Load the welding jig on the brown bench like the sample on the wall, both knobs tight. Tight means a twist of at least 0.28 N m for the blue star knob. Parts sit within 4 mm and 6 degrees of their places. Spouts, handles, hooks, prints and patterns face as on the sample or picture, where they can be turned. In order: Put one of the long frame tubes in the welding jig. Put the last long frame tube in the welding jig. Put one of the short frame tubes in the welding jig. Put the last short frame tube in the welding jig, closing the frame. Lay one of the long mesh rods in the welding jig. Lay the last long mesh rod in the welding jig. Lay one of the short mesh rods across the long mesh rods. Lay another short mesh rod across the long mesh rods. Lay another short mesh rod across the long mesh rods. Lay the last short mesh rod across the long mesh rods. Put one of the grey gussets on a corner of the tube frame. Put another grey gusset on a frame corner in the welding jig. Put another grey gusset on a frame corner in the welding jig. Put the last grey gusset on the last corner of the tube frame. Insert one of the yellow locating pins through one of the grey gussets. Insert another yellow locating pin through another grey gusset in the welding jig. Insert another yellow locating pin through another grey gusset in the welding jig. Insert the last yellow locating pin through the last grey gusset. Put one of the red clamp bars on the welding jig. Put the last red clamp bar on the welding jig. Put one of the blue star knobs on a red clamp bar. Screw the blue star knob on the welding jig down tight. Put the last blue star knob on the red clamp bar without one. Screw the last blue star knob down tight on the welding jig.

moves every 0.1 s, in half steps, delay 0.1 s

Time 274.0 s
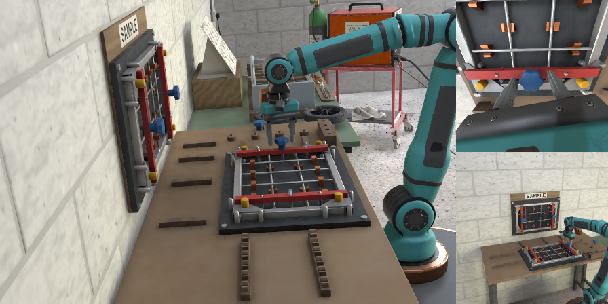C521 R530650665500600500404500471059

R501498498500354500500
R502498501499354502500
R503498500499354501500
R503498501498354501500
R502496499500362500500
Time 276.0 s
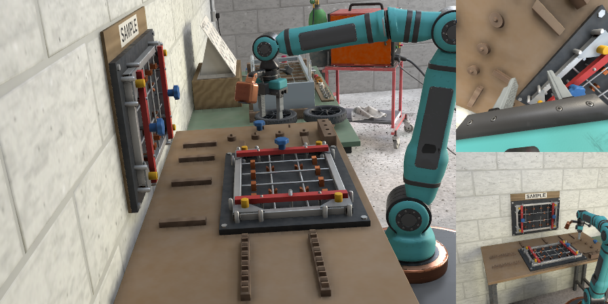C521 R524639701500600500579500439059

R486498604500452500500
R486500603503452501500
R486498602503450501500
R486498602503452501500
R488498602502452499500
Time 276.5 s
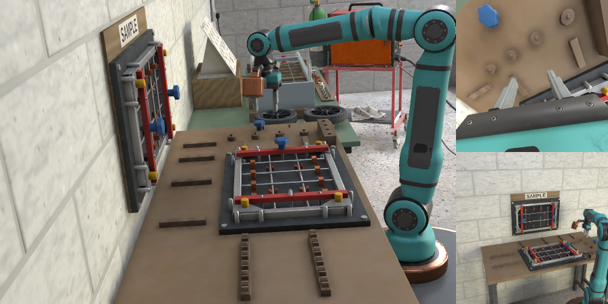C521 R520639722499600500595500470059

R487498603502452499500
R487498603502452500500
R486500603500452500500
R486508601500452500500
R488530594502456500500
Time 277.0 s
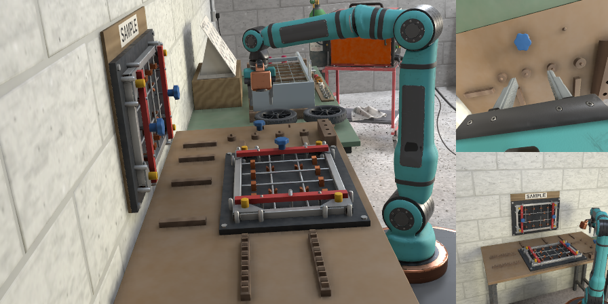C521 R517639744499600499600501504059

R488552581502460500500
R492564555502472500500
R496564530
R500546510
R502528501
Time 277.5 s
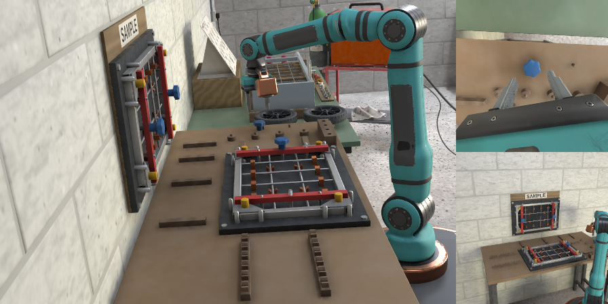C521 R515650757500600499597501526059

hold
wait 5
R501496496
hold
hold
R502512499
